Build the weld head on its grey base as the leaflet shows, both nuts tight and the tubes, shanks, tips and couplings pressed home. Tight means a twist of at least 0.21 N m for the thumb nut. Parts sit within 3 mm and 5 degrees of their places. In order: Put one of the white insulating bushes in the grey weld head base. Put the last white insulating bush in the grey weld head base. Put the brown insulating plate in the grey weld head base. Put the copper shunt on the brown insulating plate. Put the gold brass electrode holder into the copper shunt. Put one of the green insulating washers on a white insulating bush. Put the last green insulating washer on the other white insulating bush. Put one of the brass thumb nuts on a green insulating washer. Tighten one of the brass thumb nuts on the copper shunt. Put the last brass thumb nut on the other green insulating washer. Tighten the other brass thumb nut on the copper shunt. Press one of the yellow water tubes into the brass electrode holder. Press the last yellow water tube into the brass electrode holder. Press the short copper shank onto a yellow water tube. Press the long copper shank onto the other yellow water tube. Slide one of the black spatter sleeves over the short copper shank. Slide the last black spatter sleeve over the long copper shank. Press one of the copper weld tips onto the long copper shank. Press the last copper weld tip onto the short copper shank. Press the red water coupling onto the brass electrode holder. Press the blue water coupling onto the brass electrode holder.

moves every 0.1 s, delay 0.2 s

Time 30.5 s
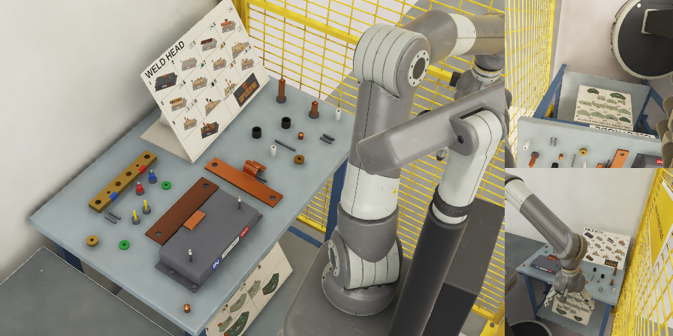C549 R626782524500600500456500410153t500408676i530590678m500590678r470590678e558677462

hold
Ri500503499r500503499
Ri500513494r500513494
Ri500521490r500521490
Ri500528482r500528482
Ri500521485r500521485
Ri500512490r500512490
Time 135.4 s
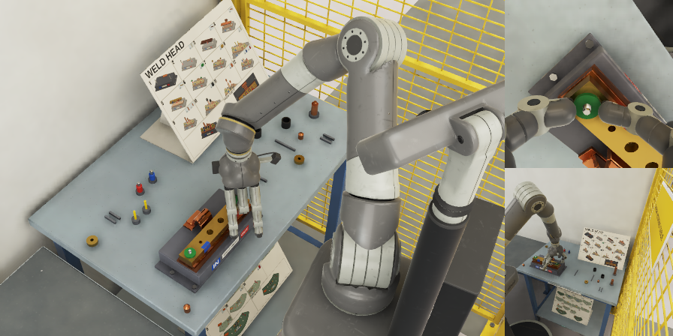C549 R494839517500600500517500401020t500476658i530608670m500519660r470598675e556696494

R500499500t500495500m500505500
R500497500t500495500i500506496m500506500r500510494
R500490500t500497500i500509494m500505500r500515491
R500484500i500512491r500520487
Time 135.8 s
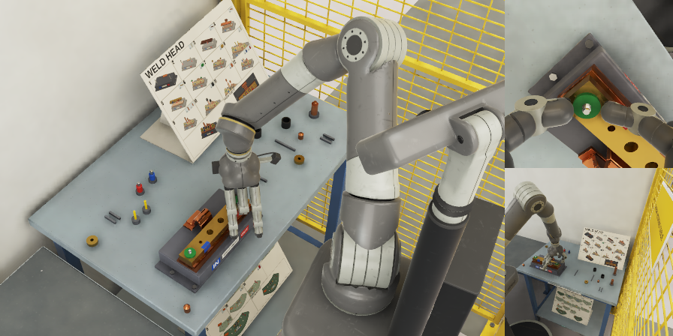C549 R494838517500600500517500401028t500472658i530609670m500523660r470600675e556696494

R500481500i500511491r500515490
R500481500i500509493r500511491
R500488500t500501500
Ri500504497r500505496
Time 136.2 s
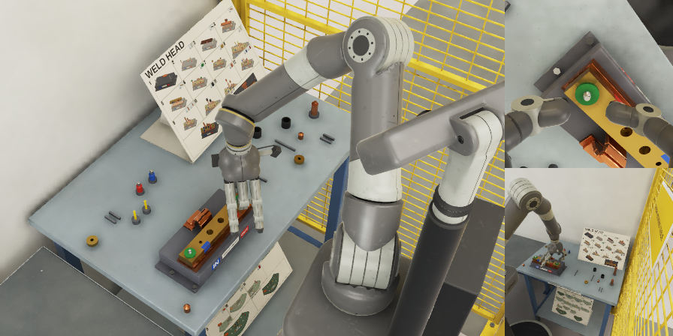C549 R494830517500600501517501401033t500470658i530621660m500526660r470619662e559692489

hold
hold
Rr500503497
Rt500493508m500508507
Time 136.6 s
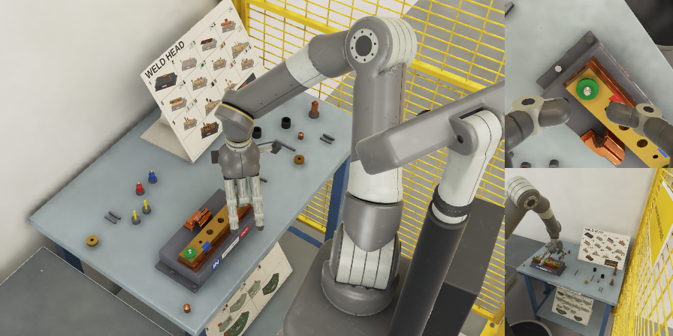C549 R494829517500600500517500401032t500471658i530624658m500526660r470623659e559692488

Rt500475517m500527517
Rt500454520m500550519
Rt500445511m500555510
Rt500461504
Rt500479498m500519497
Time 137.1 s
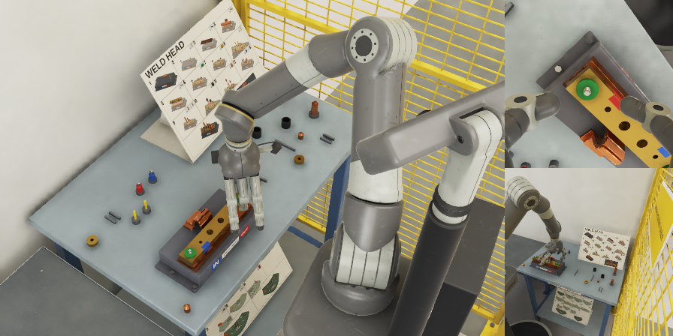C549 R494829517500600500517500401096t500443677i530624658m500562680r470625657e559692488

Rt500488497
hold
R501500501t500501499m500496500
R505500506500504500500t500511499m500488500
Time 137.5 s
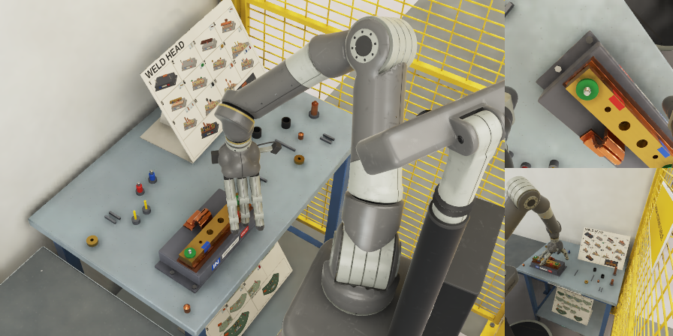C549 R494829517500600500517500401153t500411677i530624658m500590678r470625657e559692488

R510500512500509500500t500511500m500488500
R516500520500513500500t500510499m500489500
R522500528500517500500t500508500m500489500
R528502535500523500500t500507500m500488500
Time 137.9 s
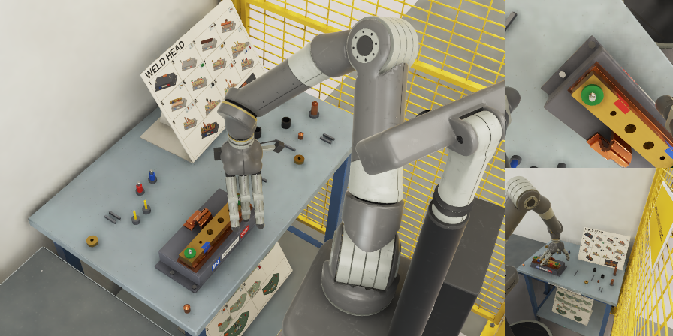C549 R497829521500600500508500400136t500419676i530624658m500578678r470625657e561692488

R532503540500526500500t500506500m500489500e515507508
R532504542500527500500t500506500m500489500
R533507542500527500500t500507499m500488500
R533509542501527500500t500508499m500488500
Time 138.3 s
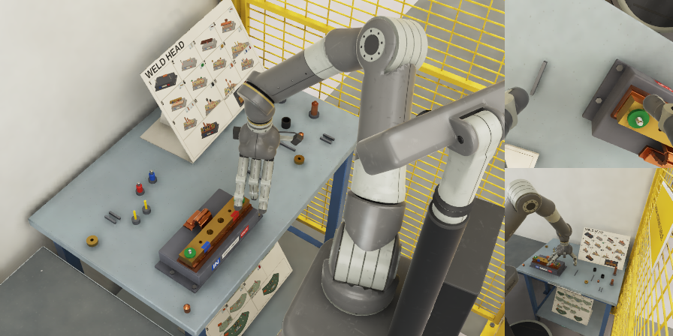C549 R510830537500600500472500404116t500427676i530623658m500565678r470625657e567695492

R533511541501527500500t500508500m500488500
R532515540501526500500t500509500m500488500
R530519539501524500500t500509500m500488500
R524522532501520500500t500510500m500488500
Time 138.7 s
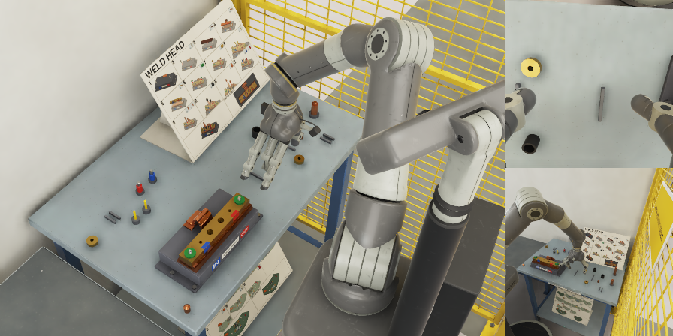C549 R525835556500600499434499425094t500435676i530623658m500552678r470625657e570702498

R517523522501514500500t500510500m500488500
R509520512501508499500t500510500m500489500e503516512
R503516505t500509500m500495500e502511508
R501509501501500500500t500511500m500495500e499504503
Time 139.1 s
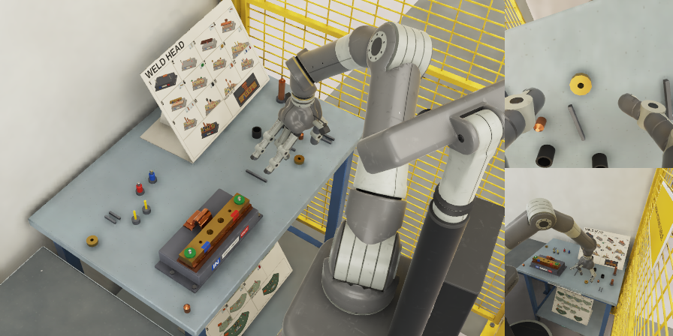C549 R535845568500600499416499446070t500445676i530623658m500538678r470625657e572711506

Rt500512500e499500500
Rt500512500m500498500
Rt500508500
Rt500502499i500500499m500495499r500498502
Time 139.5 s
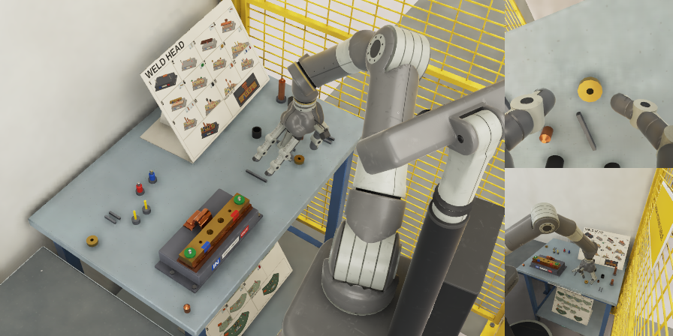C549 R535848569500600500416500446052t500456676i530623658m500532678r470625657e572712506

R499501499t500504500i500501499m500500499r500500501
R500504499t500503499m500497499
R501508499t500506499i500501499m500495499r500497502
R500511499t500501500i500503497m500501501r500500499
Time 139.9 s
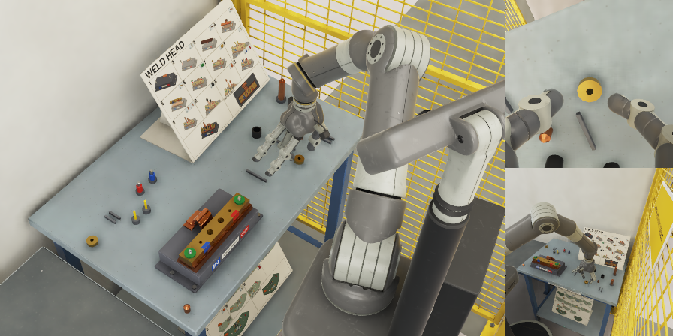C549 R535848569500600500416500446045t500462676i530621660m500530677r470625657e572712507

R500513499t500503500i500502498m500497500r500501499
R500511500t500501501i500505496m500504501r500503497
R500506500r500503497
R500502500r500505496
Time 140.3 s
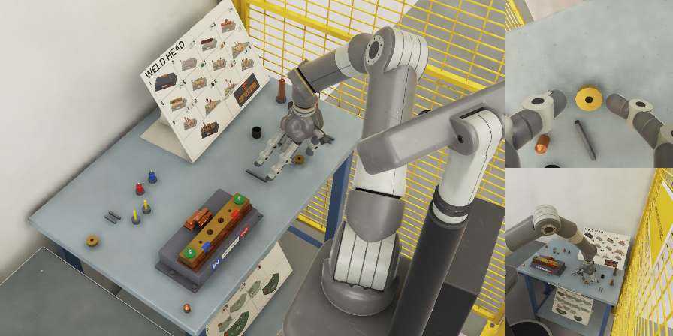C549 R536854569500600500416500446040t500465675i530621661m500528678r470620661e572715509

Rm500502500r500505496
Rr500508493
Rr500504496
Rt500505500m500496500
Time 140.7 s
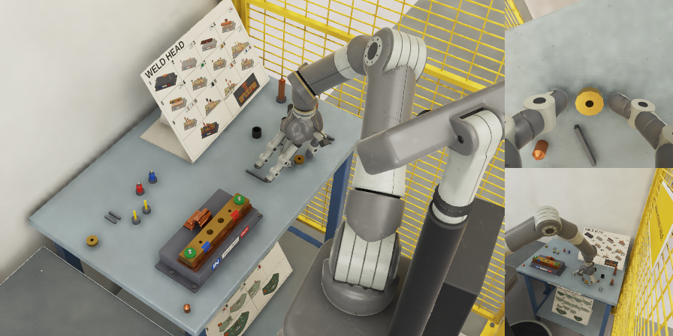C549 R536855569500600500416500446042t500466676i530625657m500531678r470623658e572715509

Rt500506500m500495500
hold
Rt500506500m500495500
Rt500506500m500495500
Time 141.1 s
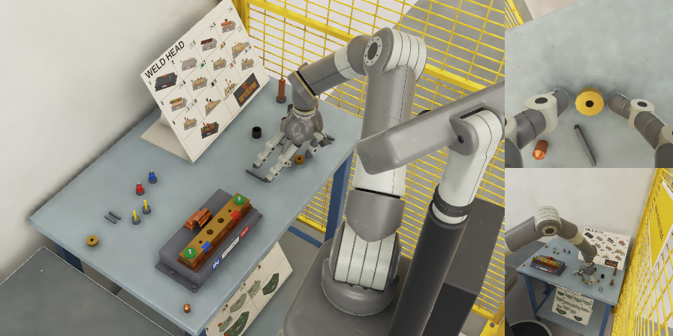C549 R536855569500600500416500446035t500470676i530625656m500528678r470625657e572715509

Rt500506500m500495500
Rt500506500m500495500
Rt500502499i500499501m500497499r500500501
Rt500505498i500496504m500491497r500496504
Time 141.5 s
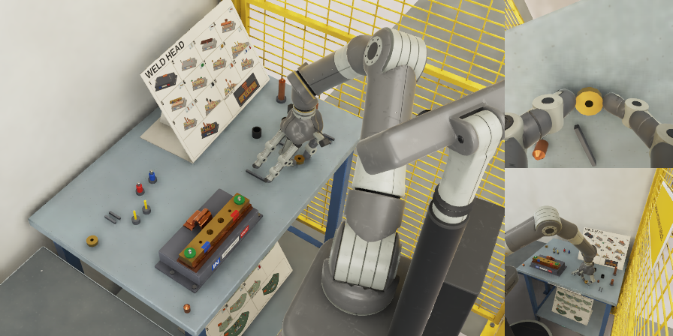C549 R536855569500600500416500446025t500475676i530625656m500524678r470625657e572715509

Rt500508496i500493506m500486494r500493506
Rt500510496i500492507m500485494r500491507
R500493500i500490508m500485495r500490508
R499485499t500510497i500492506r500493505
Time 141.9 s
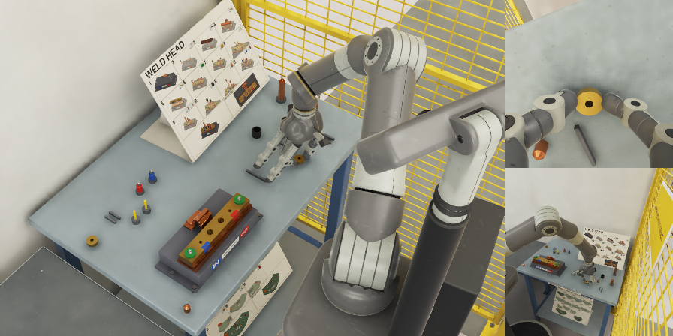C549 R536855569500600500416500446023t500476676i530618663m500522677r470617664e572715509

R498476497500501500500i500493505r500496503
R495468495500503500500
R490463488500505500500i500497502
R485461481499507500500i500497502
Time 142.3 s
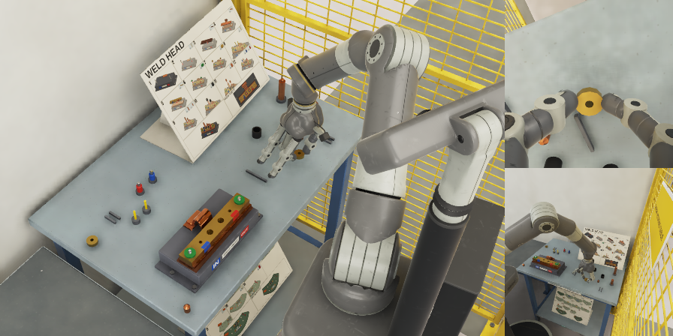C549 R534842567500600501414500449023t500477676i530610669m500523678r470608670e571709504

R480464474499510500500
R476470470499512500500
R473476467499513500500e488478476
R472480466499514500500
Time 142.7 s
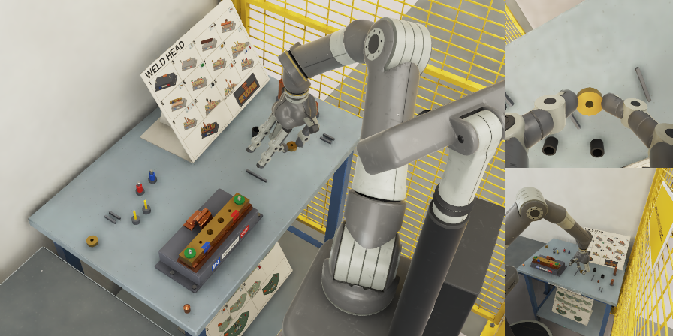C549 R526829557500600501408500461023t500477676i530607671m500523678r470609670e566696493

R472485464499515501500
R470489463499515501500
R470493462499515500500
R470497462499515500500
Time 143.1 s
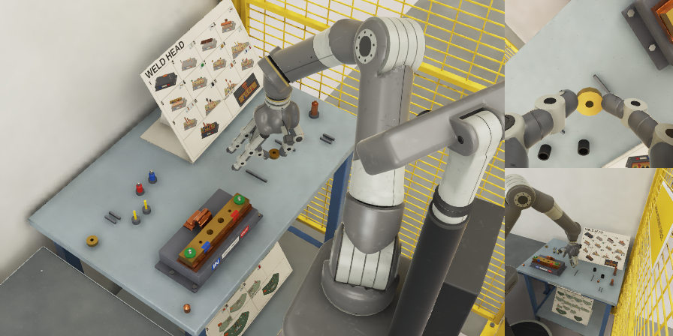C549 R513822541499600500401499483023t500477676i530607671m500523678r470609670e560688482

R470502462500515501500
R471506463500515501500
R475511469499513501500
R481515477499509500500
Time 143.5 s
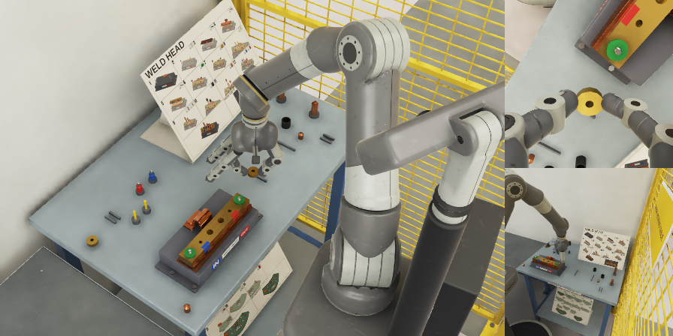C549 R499822524499600501400499507023t500477676i530607671m500523678r470609670e551683475

R490516488499505500500
R497514495e498506511
R500508499500500501500
hold
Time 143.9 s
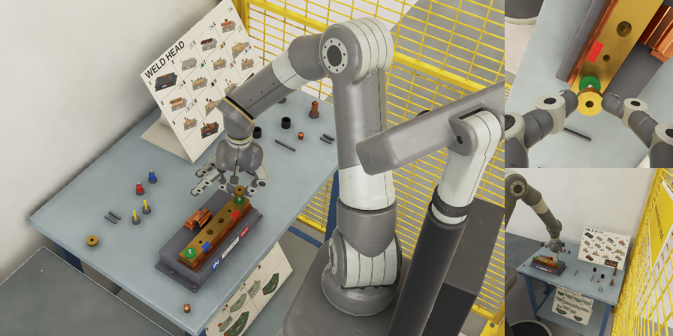C549 R494829517499600500401499517023t500477676i530607671m500523678r470609670e546685478

hold
hold
R499500500
R499501499501500501500
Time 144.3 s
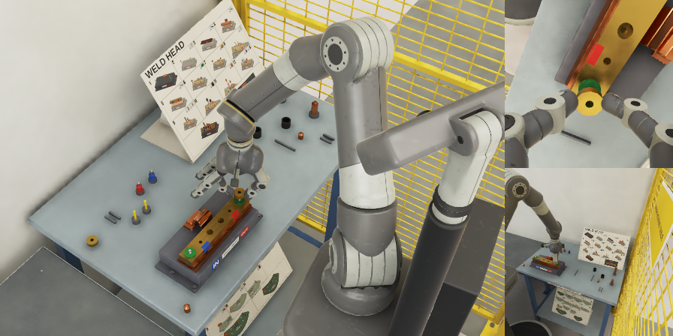C549 R494830518498600500401498517023t500477676i530607671m500523678r470609670e547686479

hold
R500501499
R500502500
R500504500
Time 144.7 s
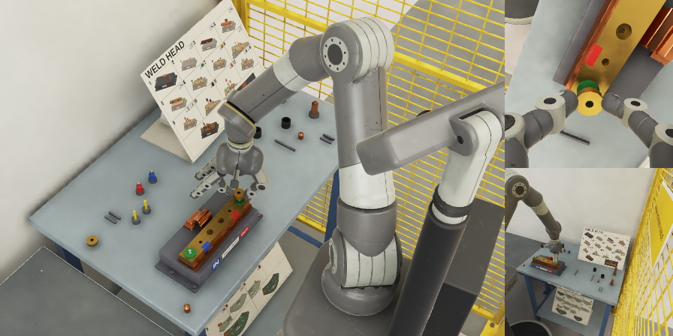C549 R494830517498600501401497517023t500477676i530607671m500523678r470609670e546685478

R500504500
R500504500500504500500
R500502500500523500500
R499501500500542500500
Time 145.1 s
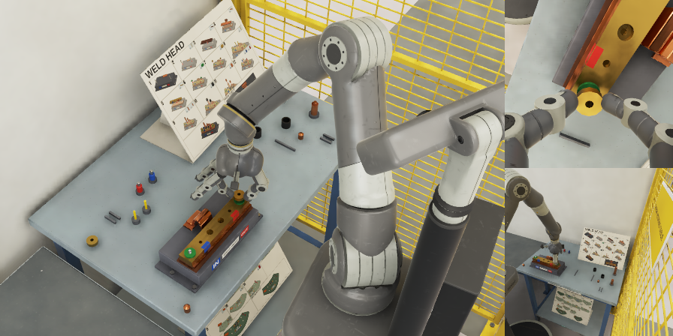C549 R494832517498600501402498519023t500477676i530607671m500523678r470609670e545686480

R499501500500551500500
R499501500500553500500
R499501501500553500500
R500501501500552500500
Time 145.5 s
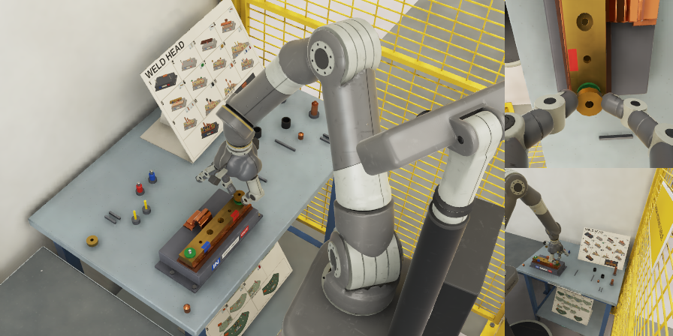C549 R493832517499600502440498580023t500477676i530607671m500523678r470609670e539685475

R500501501500552500500e488499494
R500501501500549500500
R501501501500530500500
R501501500501509500500
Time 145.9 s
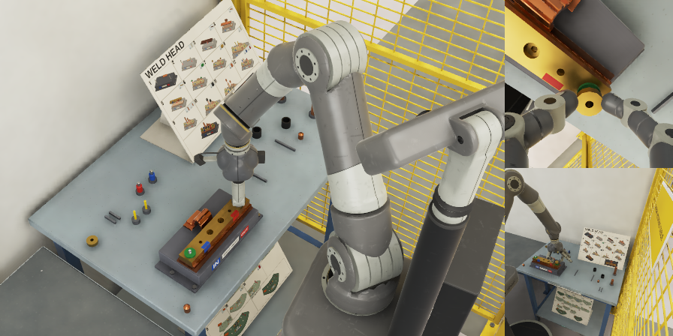C549 R493832518501600502515498599023t500477676i530607671m500523678r470609670e533684472

hold
hold
R500500500500500500500
hold
hold
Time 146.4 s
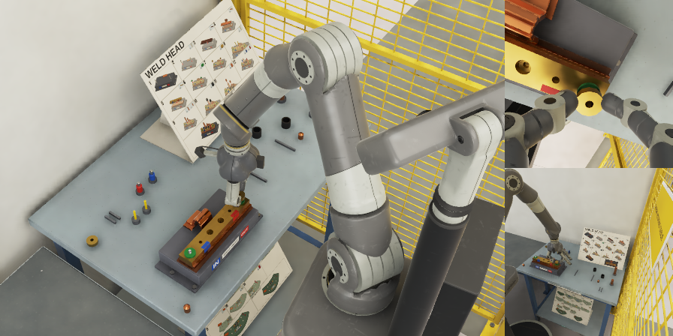C549 R493832518501600503524497597023t500477676i530607671m500523678r470609670e532684471

hold
R500500500
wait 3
Rt500509497i500499501r500499500
Rt500504499m500493498
Rt500499500i500499500m500501500r500501500
Rt500498500i500500499m500502500r500500501
Rt500497500i500502499m500503500r500498502
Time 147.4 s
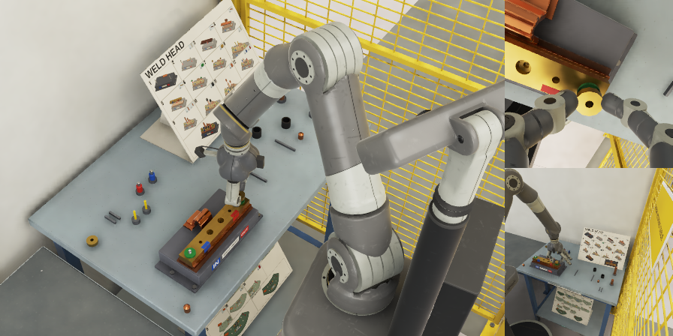C549 R493832518501600503524497597024t500476676i530606671m500523678r470607671e532684471

Rt500496500i500506497m500503500r500499501
Rt500490500i500506497m500508500r500506496
Rt500483500i500510493m500516500r500512491
Rt500477500i500508494m500523500r500510493
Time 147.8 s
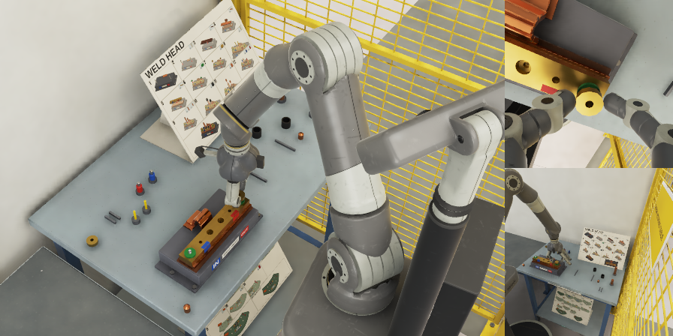C549 R493832518501600503524497597030t500473676i530605672m500526678r470607671e532684471

Rt500473500i500513490m500527500r500506496
Rt500471500i500513490m500528500r500505496
Rt500476500m500521500r500506495
Ri500507493r500508493
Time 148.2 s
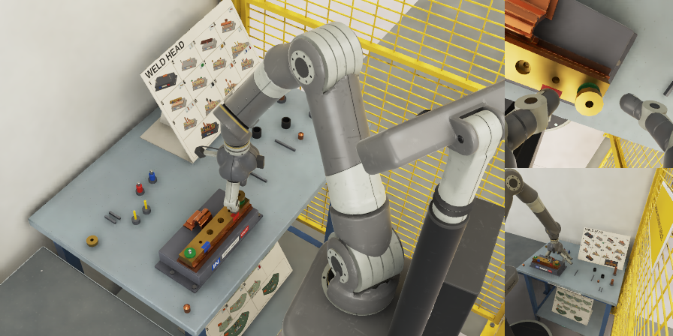C549 R493832518501600503524497597079t500449676i530614666m500551678r470617664e532684471

Rr500505496
Ri500505496r500504496
Ri500503497
Ri500503497
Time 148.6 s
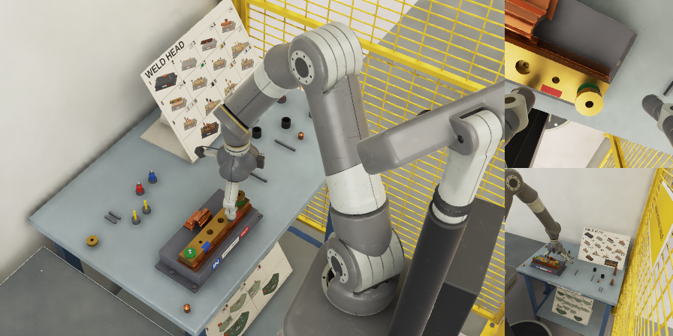C549 R493832518501600503524497597114t500431676i530620661m500568678r470622659e532684471

Ri500505496
Ri500503497
R503501509499500500500
R507503523498500500500i500505496
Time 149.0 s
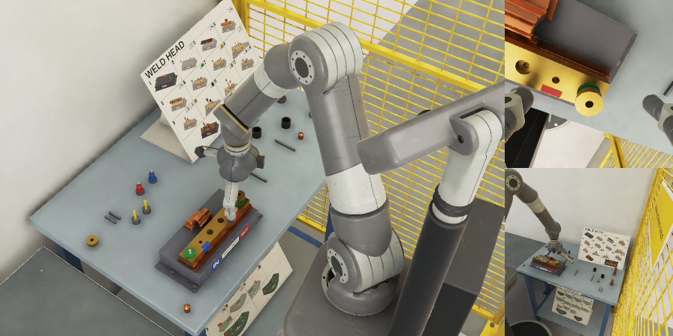C549 R493832518501600503524497597115t500430676i530620661m500568678r470624657e532684471

R509504529497500501500i500505496
R507502526
R501500522
R492500521
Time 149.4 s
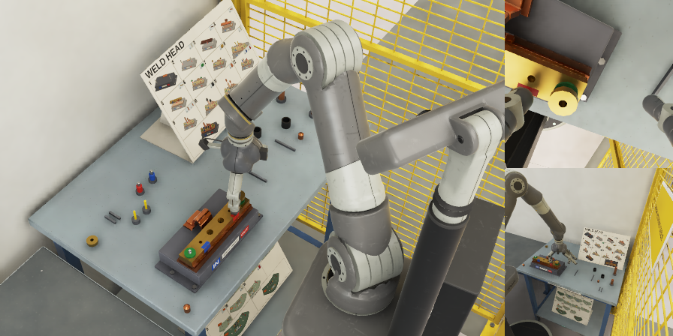C549 R496833527500600499524501597115t500430676i530623659m500568678r470624657e534688478

R490500523t500504500
R494500524t500510501
R502500521t500513502
R510500514t500514502
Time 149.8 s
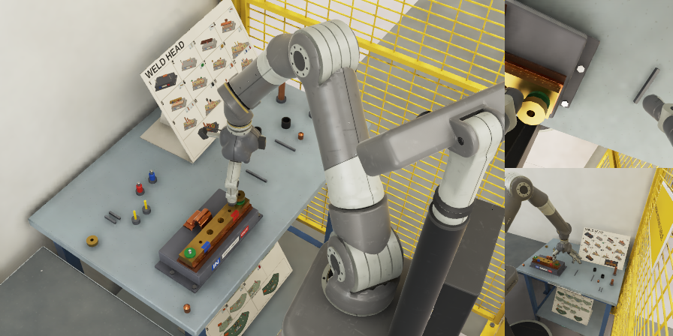C549 R492833537500600499524501597124t500421674i530625657m500568678r470624657e532691483

R514500506t500511501
R516500500
R517500494t500503500
R516500491t500497500
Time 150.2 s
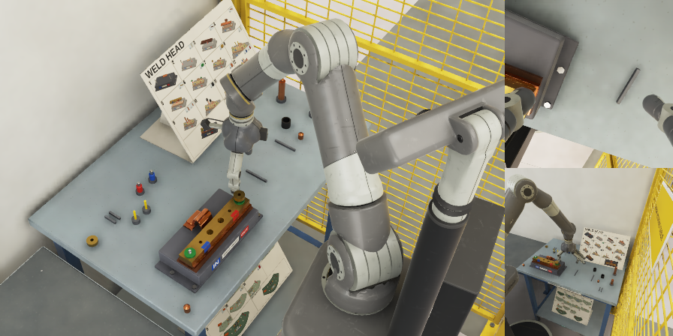C549 R497833541500600499524501597110t500435676i530625657m500568678r470624657e534692485

R512500487t500494500
R506500482t500492500
R499500481t500491500
R491500481t500490499
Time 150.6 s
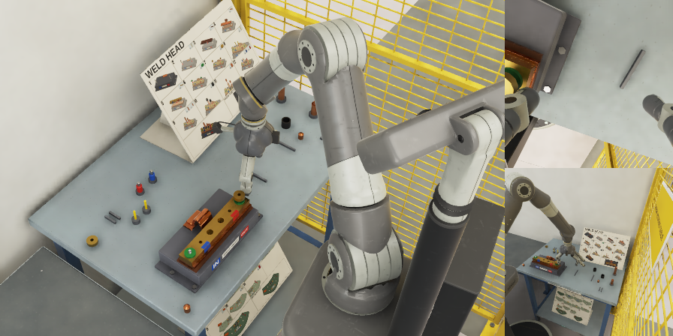C549 R503833537500600500524500597108t500437676i530625657m500568678r470624657e537689481

R485500487t500490499
R479500496t500491498
R480500507t500495499
R483500515t500499499e494508510
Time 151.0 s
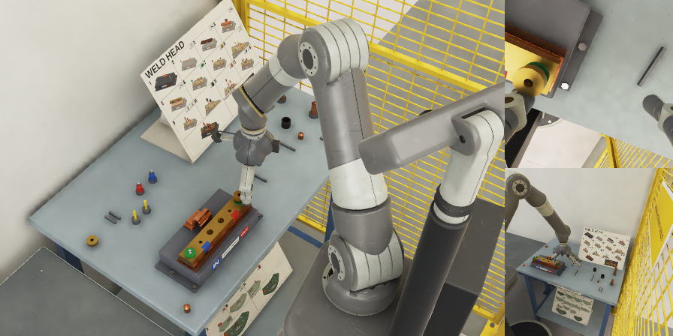C549 R500833530500600500523500597118t500427676i530625657m500568678r470624657e535688479

R487499520t500503500e496509512
R493499523t500508501e497508511
R501500521501500500500t500512502e500506509
R508500515t500515503e504503506
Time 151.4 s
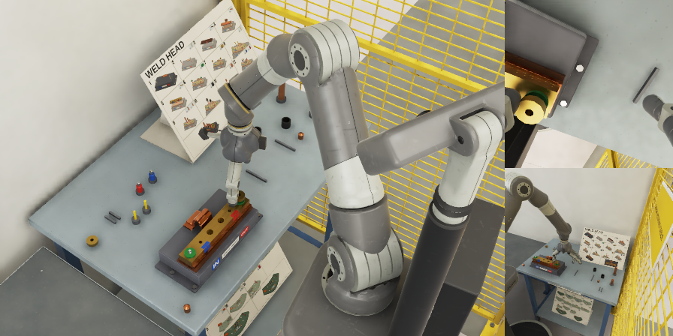C549 R493834535500600499523501597127t500417673i530625657m500568678r470624657e532691483

R515500508t500515503
R520500501t500512502
R519500494
R517501490
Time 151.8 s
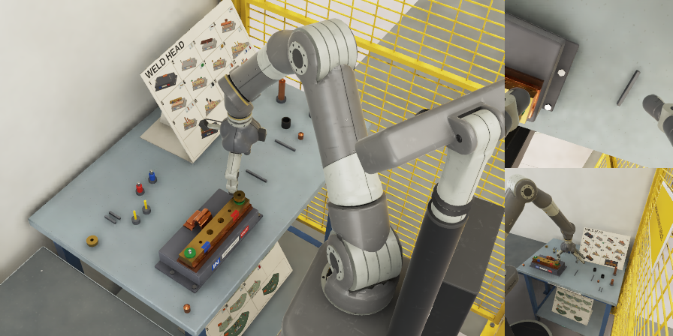C549 R496834541500600500525500597113t500432676i530625657m500568678r470624657e534692485

R512501486t500499500
R507500482t500496500
R499500481t500494500
R492500482t500492500
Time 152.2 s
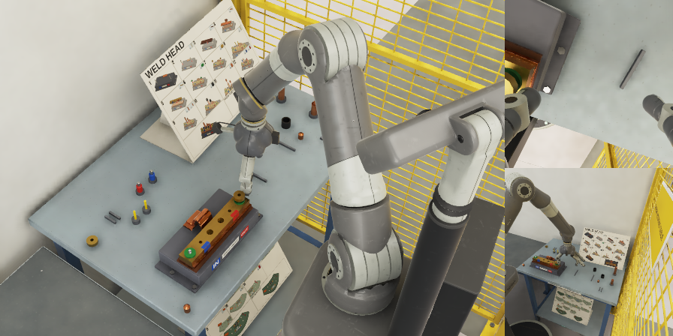C549 R503834536500600500524500597107t500438677i530625657m500568678r470624657e537689481

R485500488t500490499
R479500495t500489499
R477500507t500492498
R481500517
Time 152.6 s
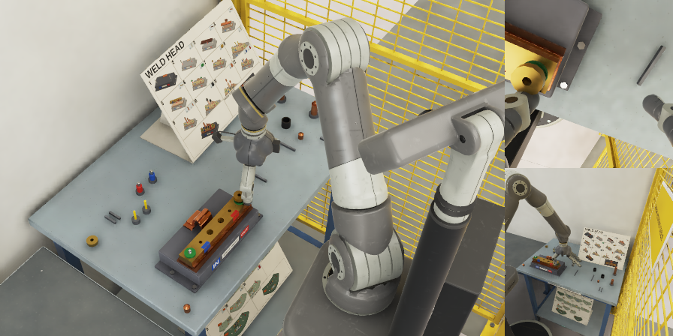C549 R501834530500600500522500598114t500431676i530625657m500568678r470624657e535688479

R487499522t500503500
R493499523t500509502
R501499520t500513503
R509500516t500515503
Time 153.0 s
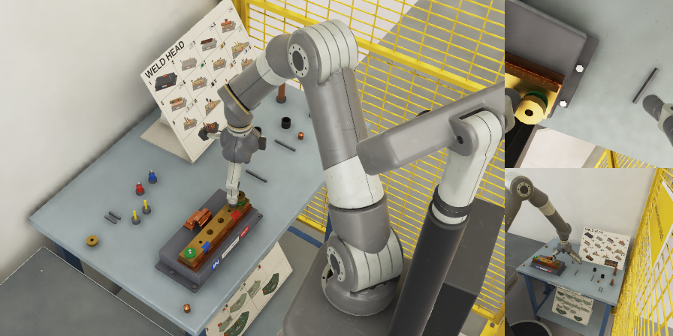C549 R493834535500600500523500597127t500417673i530625657m500568678r470624657e532691483

R516500509t500515502
R519500501t500511501
R518500494
R516501490
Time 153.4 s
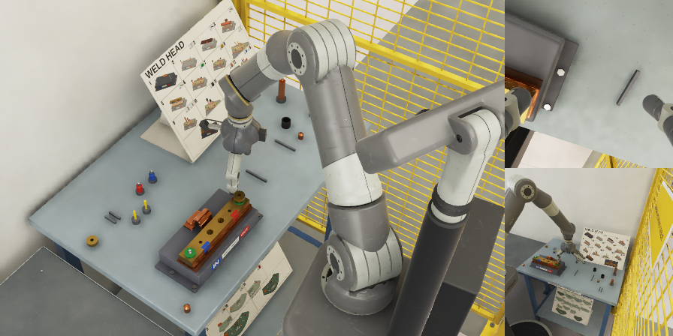C549 R497834541500600500525500597112t500433676i530625657m500568678r470624657e534692484

R512501487t500498500
R507500483t500496500
R500500481t500493500
R492500482t500492500
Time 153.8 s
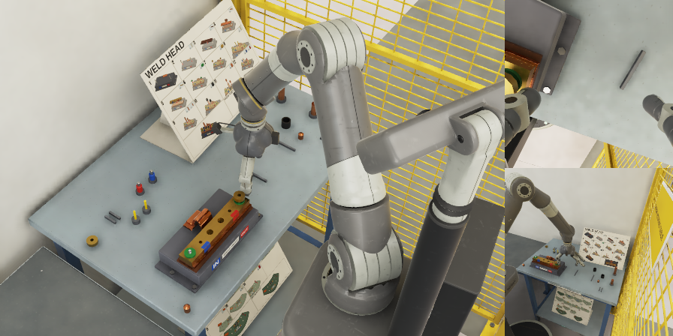C549 R503834537500600500524500597106t500438676i530625657m500568678r470624657e537689481

R485500487t500490499
R479500495t500489499e494503501
R481500502t500492499
hold
